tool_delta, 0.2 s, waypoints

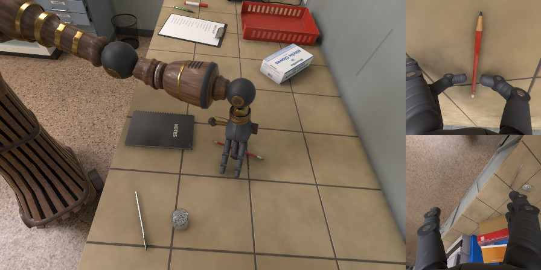R -344 262 9, 0 100 0, 79 0 61, 126, tips 0 -75 145, 23 74 147, 0 74 147, -23 74 147. L 168 631 396, 17 98 -14, 38 7 92, 22, tips 0 21 129, 23 -101 131, 0 -19 130, -23 -102 129. Camera 636, 6 81 58, 100 -8 0

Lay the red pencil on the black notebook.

R500500500 L501500505500500500501t500500500i500498498m500500500r500500501
